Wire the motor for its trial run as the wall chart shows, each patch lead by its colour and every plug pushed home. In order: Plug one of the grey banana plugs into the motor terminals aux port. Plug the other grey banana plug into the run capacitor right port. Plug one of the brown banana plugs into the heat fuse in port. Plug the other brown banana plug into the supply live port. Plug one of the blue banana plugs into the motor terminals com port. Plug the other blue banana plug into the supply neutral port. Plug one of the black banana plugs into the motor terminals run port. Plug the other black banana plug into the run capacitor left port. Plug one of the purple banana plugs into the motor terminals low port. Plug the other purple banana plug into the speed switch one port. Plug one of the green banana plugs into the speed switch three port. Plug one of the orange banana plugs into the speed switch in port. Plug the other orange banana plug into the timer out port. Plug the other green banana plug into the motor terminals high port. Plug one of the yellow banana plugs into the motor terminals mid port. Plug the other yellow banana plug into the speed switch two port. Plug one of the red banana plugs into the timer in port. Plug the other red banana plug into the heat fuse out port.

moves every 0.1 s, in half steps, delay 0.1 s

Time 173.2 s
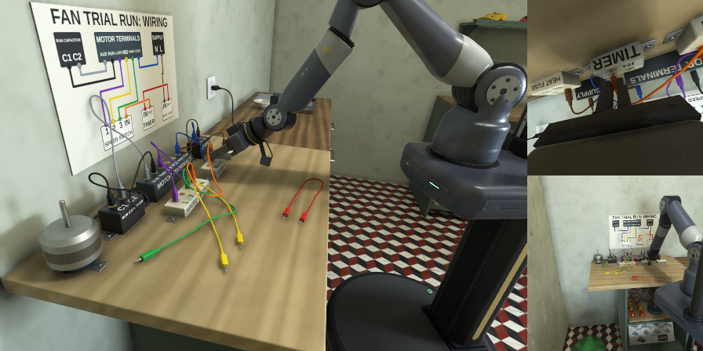C527 R470589451424559526468500405010e552479432

R500532500
R500530500
R500528500
R500522500
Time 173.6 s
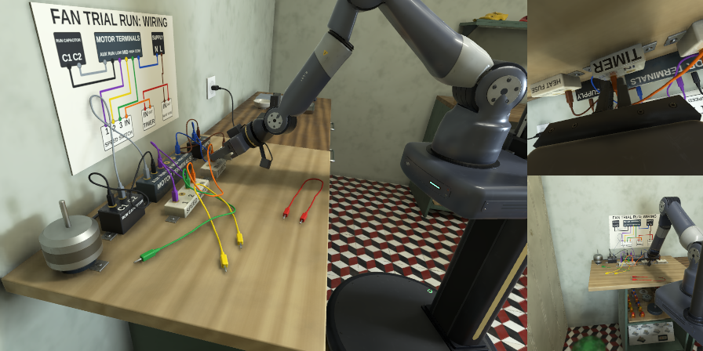C527 R470589451423558527467500405010e551480432

R500512500
R500504500
R500496500
R500494500
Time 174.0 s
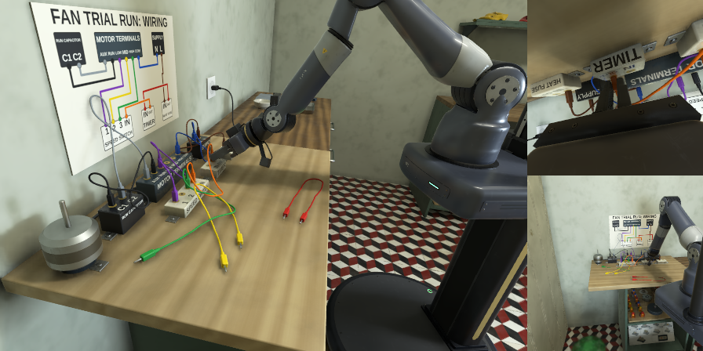C527 R470589451424560526468500405010e552479432

hold
hold
R502498501
hold
hold
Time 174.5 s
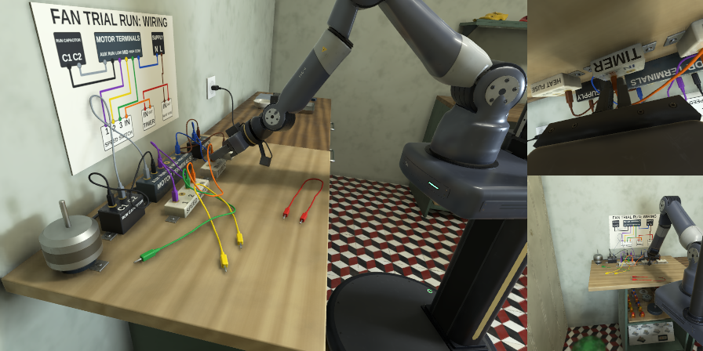C527 R470589451425561526468500405010e552479432

hold
R503498500500500500510
R503498500500500500509
hold
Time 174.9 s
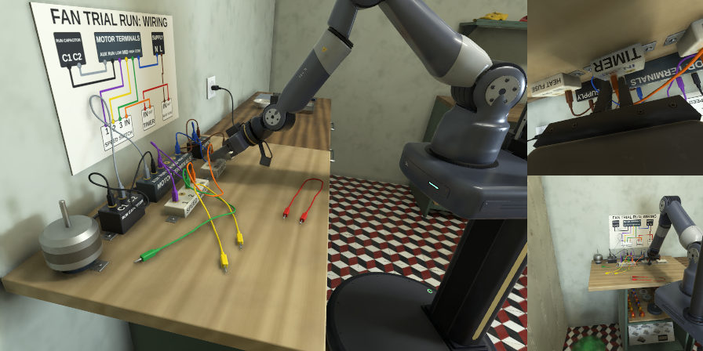C527 R470589451425561526468500405018e552479432

hold
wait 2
R519476494
R539450486498500499500
R556432481494510501500
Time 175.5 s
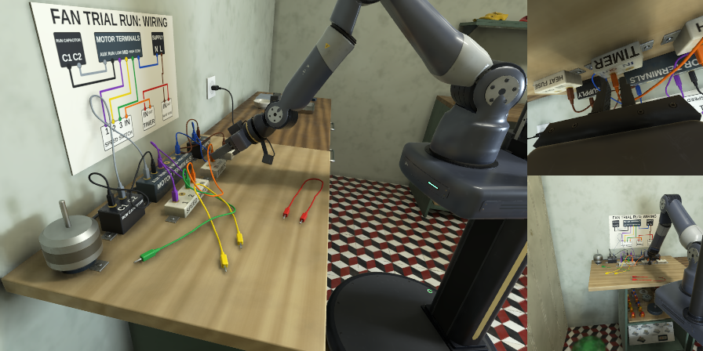C527 R472586450425561526468500405019e553477432

R559430473489522502500
R546438457484528505500
R527452438480532508503
R504472426476534505500
